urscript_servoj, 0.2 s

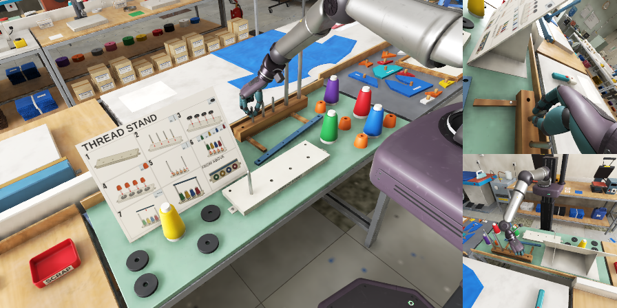R joints 1 83 -4 43 -128 -51 79, 722 80 86, 0 0 -100, 39 92 0, 1, tips 16 38 124, 24 55 125, 6 53 125, -10 41 60, -22 40 54. Torso joints 844. Base. Camera -110 528 690, 71 -29 -64, -46 -88 -11
servoj([0.0220, 1.4479, -0.0664, 0.7587, -2.2385, -0.8867, 1.3741])
rq_move(252)
set_thumb([0.016, 0.038, 0.124])
set_index([0.024, 0.055, 0.125])
set_middle([0.006, 0.053, 0.125])
set_ring([-0.010, 0.041, 0.060])
set_little([-0.022, 0.040, 0.054])
set_torso([0.844])
set_base([0.000, 0.000, 0.0000])

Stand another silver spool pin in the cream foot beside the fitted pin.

servoj([0.0143, 1.3627, -0.0812, 0.8222, -2.2369, -0.9069, 1.3886])
rq_move(255)
set_thumb([0.016, 0.043, 0.122])
set_index([0.024, 0.051, 0.125])
set_middle([0.006, 0.050, 0.124])
set_ring([-0.011, 0.041, 0.059])
set_little([-0.021, 0.040, 0.054])
